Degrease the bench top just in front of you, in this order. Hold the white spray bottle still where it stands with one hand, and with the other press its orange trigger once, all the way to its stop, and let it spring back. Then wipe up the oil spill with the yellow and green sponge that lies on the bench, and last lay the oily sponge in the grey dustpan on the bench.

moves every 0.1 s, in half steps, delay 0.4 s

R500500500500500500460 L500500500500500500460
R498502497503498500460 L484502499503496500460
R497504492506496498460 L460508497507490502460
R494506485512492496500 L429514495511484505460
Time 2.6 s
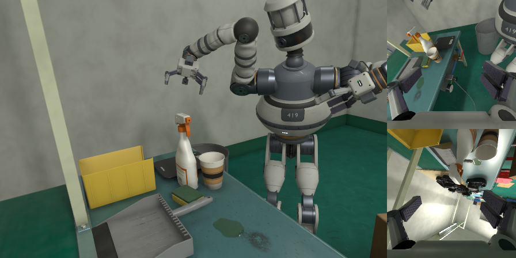C518 R488540503487545412596528500120e547496515 L597556462427552543565536567120e696527474

R492508479518490497500 L404516494513478508460
R491510474522488496460 L388518493516474508460
R493512473524486495472 L382518492516472508460
R493512473524486495500 L380520491519470509460
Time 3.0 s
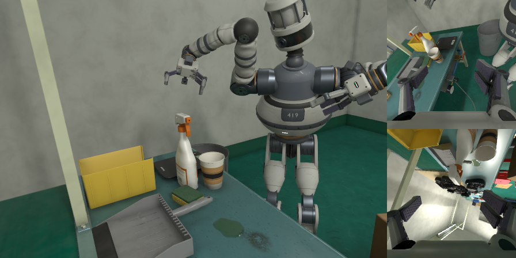C518 R487541502490548413596527504117e547497514 L590558461424550541561534572077e692527471

R490510473524486495500 L380520489519470509500
R490512473524484495500 L379520490519468509500e419522470
R490512473522484493500 L380520489517468510500
R490512473522486493500e486500501 L380520491517468510500
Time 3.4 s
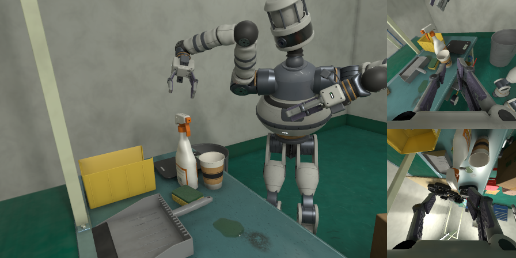C518 R486543498498560420596523515070e546499512 L571561460417543534549529583021e683526466

R490510473524486495500e485496503 L381518490517468510500
R490510473522486496500 L381518490517470510500
R490512473524486495500e479510495 L381522490517470510500
R491510474522486496500e478502504 L383520489517470510500
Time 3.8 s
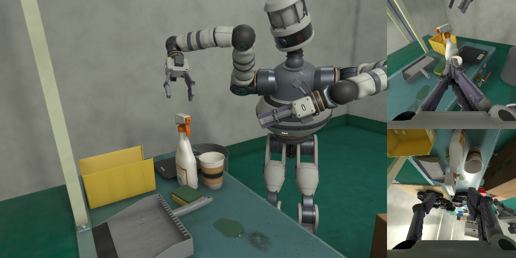C518 R484545492510573433595514529070e542502510 L545565458408535520528518594000e662531459

R492508479520488497500e478500504 L387518491516470508500
R494506482515490497500 L402514492513474508500
R495504486510492497500 L424510494512480506500
R497504490506496498500 L455510496508486504500
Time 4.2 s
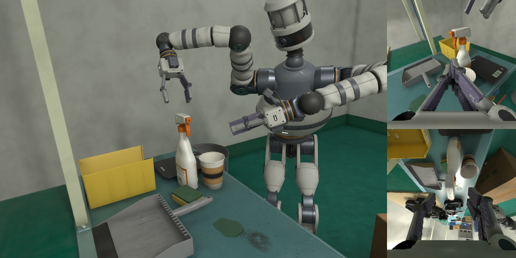C518 R482547486518583447592505540070e538502510 L522569457404528507509508599000e643537458

R499502496503498500500 L480502497
hold
R500500500
hold
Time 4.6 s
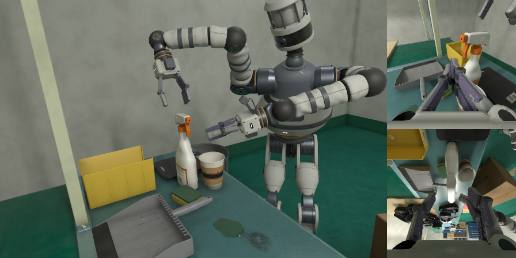C518 R480548484523586455589500545070e535503510 L507572456403525496496500600000e628541462

R500504497 L494502502
R506520491 L474508502
R511536482 L452516503
R513546478 L436522505
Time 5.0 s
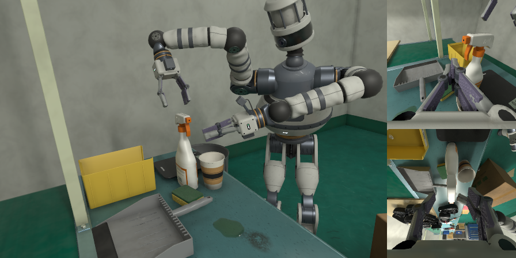C518 R480549483523587456589500546070e535504510 L506572455403524495495500600000e628542462

R512544476 L436522507
R512538479 L449514515
R510534483 L467508519
R507520490 L483502515
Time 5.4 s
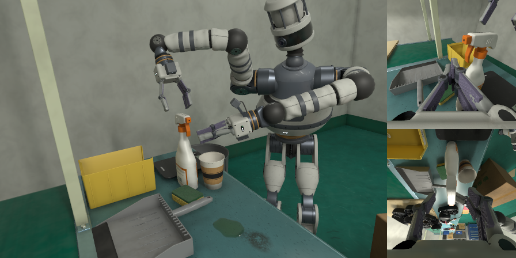C518 R482553481523587455589500545070e536505508 L500574456403524495495500600000e623543464

R502508496
hold
R500500500500500500460
R500500500500500500460
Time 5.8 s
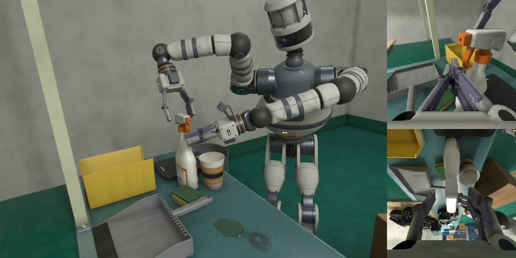C518 R484561477523587455589500546070e539509505 L491576459403524495495500600000e613547470

R500500500500500500460
hold
R500500500500500500460
R500500500500500500460
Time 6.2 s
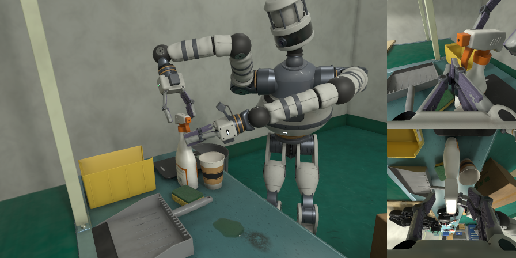C518 R484561477523587455589500546070e539509505 L491576459403524495495500600000e612547470

R500500500500500500470
hold
hold
hold
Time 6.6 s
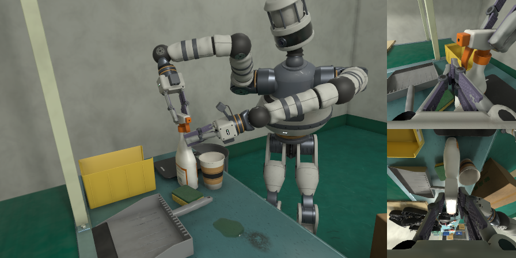C518 R484561477523587455589500546030e539509505 L491576459403524495495500600000e613547470

hold
hold
L494500509
R502500499 L490502520
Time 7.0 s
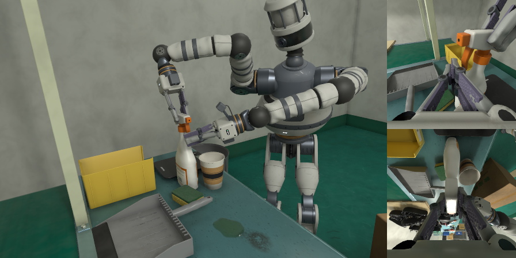C518 R484561477523587455589500546024e538509505 L491576459403524495495500600000e613547470

R504500495499500498500 L486500528
R504500492 L486500528
R507500490496498498500 L483500535
R508500487 L481500539
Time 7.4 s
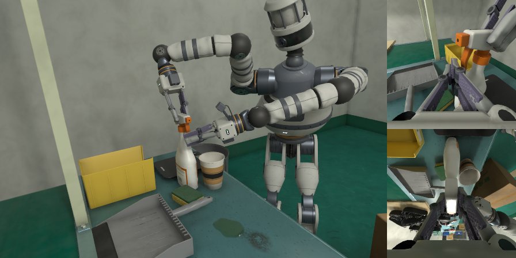C518 R484561477523587455589500546024e538509505 L491576460403524495495500600000e612547470

R509500486 L485498533
L487498529
R511500487
hold
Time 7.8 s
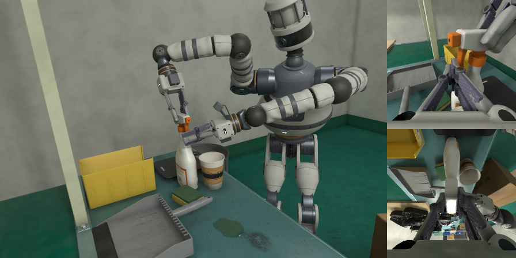C518 R484561477522587455590500545024e538509505 L489577463403524493493500600000e611547471

hold
R511500485492496496500 L488498528
R513500483 L488498531
L486498532
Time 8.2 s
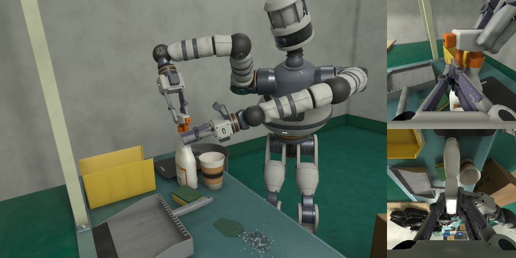C518 R484561477522587456590500544024e539509505 L488577464403524493492499600000e610547471

R513500483
hold
L488498531
hold
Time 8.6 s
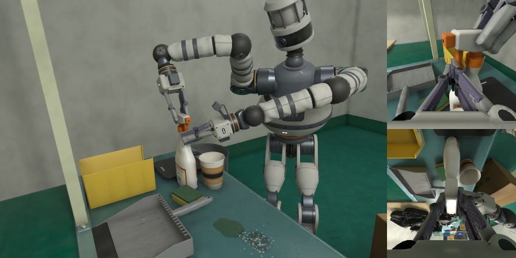C518 R484561477522587456590500544024e539509505 L488577464403524492492499600000e610547472

R514502482
R513502481 L488498534
R513502481491496494500 L486498535
R513502481
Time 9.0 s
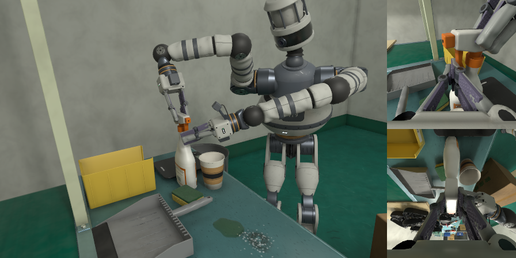C518 R484560477522587456590500544024e539509505 L488577464403524492492499600000e610547472

hold
hold
R511502487493496498500 L496498518
R507502492496496498500 L506498501
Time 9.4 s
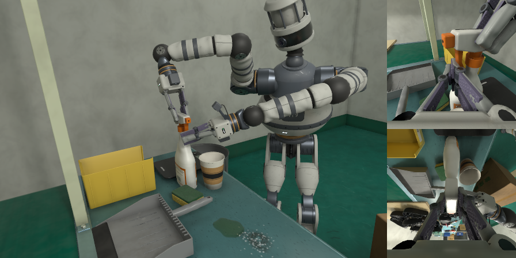C518 R484560476522587456590500544024e539509505 L488577464403524492491499600000e610547472

R503502498 L515498479
R501502502499498498540 L524496468
R501502502500500500540 L537496466
R500502503500500500540 L550492461
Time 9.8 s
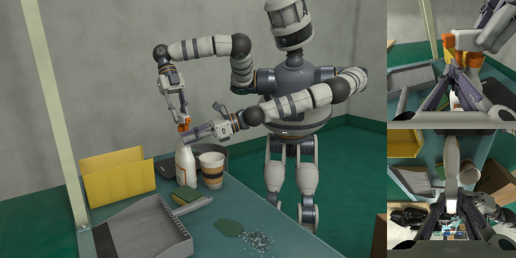C518 R484560477522587456589500545024e539509505 L489577463403524493492499600000e610547471

R500500500502500499540 L550490473
R498498501500500497532 L542490486
L526494495
R500500500
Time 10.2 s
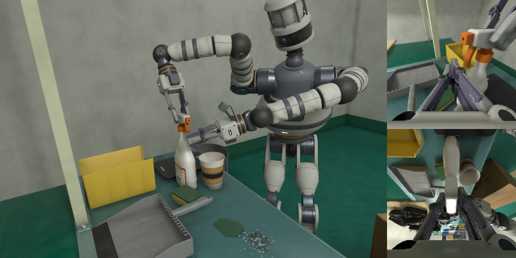C518 R484561477522587455589501546033e539509505 L494576457403524495494500600000e614547468

hold
hold
hold
hold
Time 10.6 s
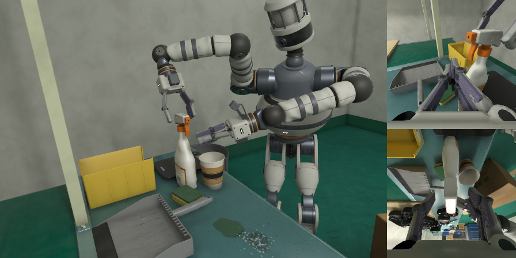C518 R484561477523586456589499546076e538509505 L501575454403524495494500600000e622545464

hold
hold
hold
R512502476504496505513e514494502 L523494501
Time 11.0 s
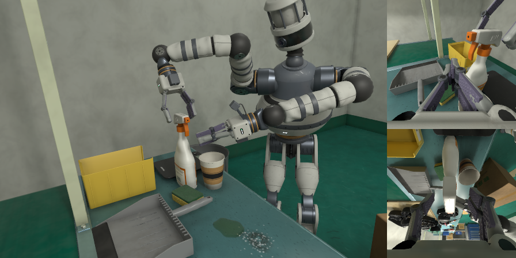C518 R484561477523586456589499546075e538509505 L501575454403524495495500600000e623545464

R522504449508494507500e523498498 L550488501500498500500
R536506417511488512500 L584480496500492497500
R541506400515486514500 L601478488500486497540
R542514395517482517500 L611482478501480494540e597442486
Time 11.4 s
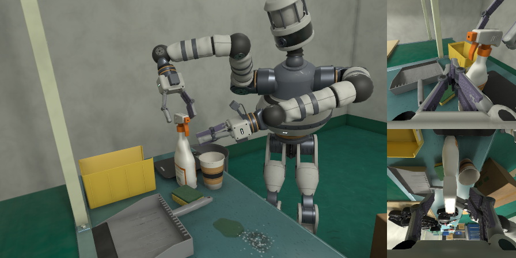C518 R484561477523587456589499546075e538509505 L501575454403524495495500600000e623545464

R539520397520478520500 L615484470502474493540
R527526418524476522500 L617484464504468492540
R513528443525476524500 L616486462504466492540
R501530467524474522500 L616486462503466490540
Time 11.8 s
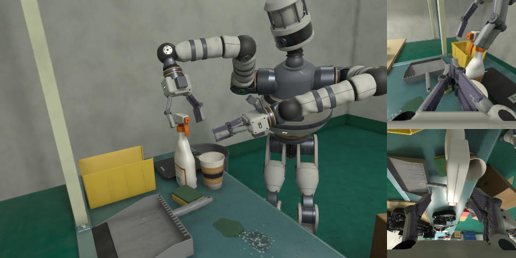C518 R491562459519593467584502554088e543513501 L520571452404526487486500599000e640538459

R493532480524474522500 L616486462505466489540
R487532489524476522500 L610486464505466489524e567444530
R487530492521478522500 L606488465503468490500e564450533
R488524494519480519500 L586490472501474492500
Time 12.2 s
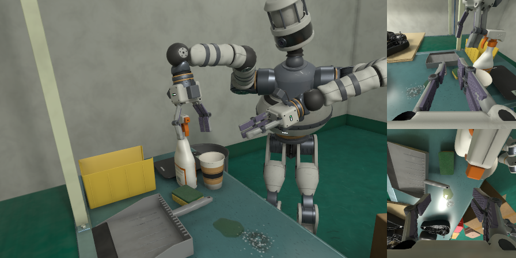C518 R495567446509599486573503568088e540521497 L542568445411530467465499594045e657527460

R494518495512486513500 L563492478501482494500
R495510496508492507500 L533496488502488496500
R499504498
L502500499
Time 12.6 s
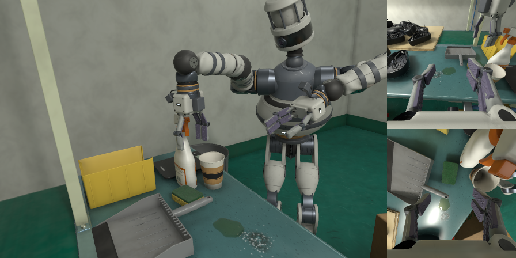C518 R493573445496600502562501579088e536528496 L562565439420536451448500585070e670519465

R500500500
L502500499
hold
hold
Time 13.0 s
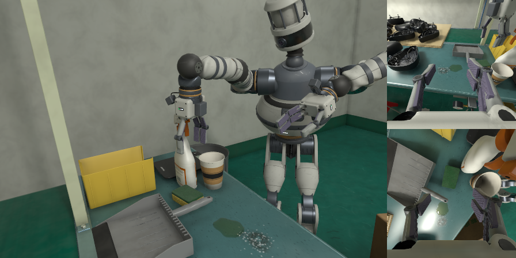C518 R492574444493600505559500581088e534530495 L566565438424537447443500582070e673517467

R500508500 L500508500
R500526500502500499500e508520491 L499524498502500499500e505534486
R499546498e514540482 L499544498e507560480
R499558498503500500500e521558477 L499558498503500500500e509580476
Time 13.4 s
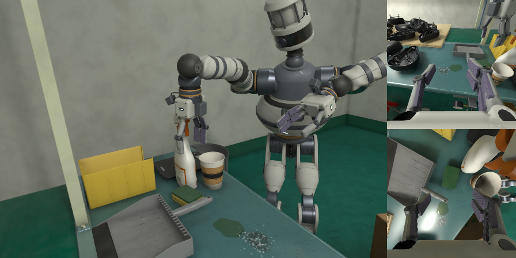C518 R492574444493600505559500581088e534530495 L566565437424538447443500582070e672517467

R499556498e526558478 L500556500e511582477
R501554502e526554481 L500554500e509580478
R501550502e519548486 L500550500e507570482
R500542500e515544489 L500544500e505562486
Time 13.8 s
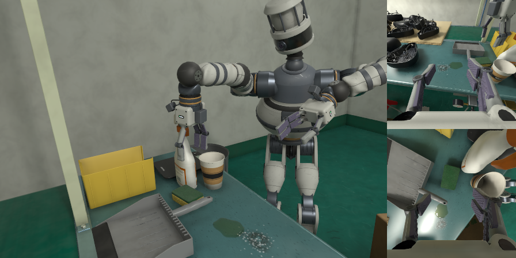C518 R492581444494600506559498581088e536533494 L566572437424539448443499582070e673522465

R500534500e508540491 L500534500e504550492
R500534500e508540494 L501534502e504550492
R500536500e508540494 L500536500e504550492
R500536500498500501500e510538493 L500536500498500501500e504550492
